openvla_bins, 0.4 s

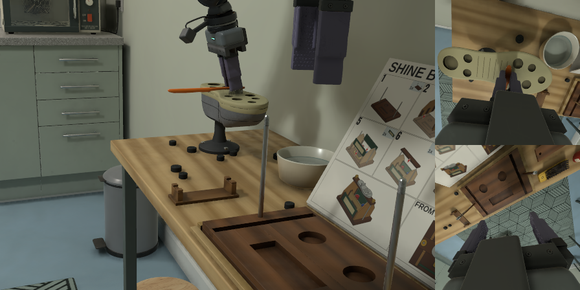R 110 -89 588, -4 96 28, 8 28 -95, 94. L 35 -135 1150, 20 91 37, 40 27 -88, 12. Base. Camera 367, 4 -96 -28

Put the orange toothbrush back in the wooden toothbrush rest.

128 128 128 128 128 128 255 132 118 95 128 128 127 1 128 128 128
